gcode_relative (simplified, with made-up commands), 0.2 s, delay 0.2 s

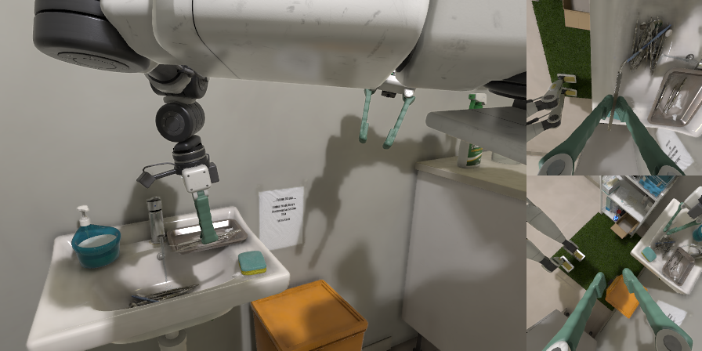R 501 106 1105, -22 43 -88, 62 76 21, 35. L 562 471 917, 0 -14 -99, 100 -1 0, 5. Camera -89 581 1236, 90 -33 -28, -35 -94 -2

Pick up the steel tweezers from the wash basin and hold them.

T1 G91 G1 X13.2 Y6.2 Z-18.4 A3.7 B3.9 C-6.0 S34.9
T2 G91 G1 X9.4 Y-46.1 Z5.1 A-1.5 B0.1 C0.0 S0.5
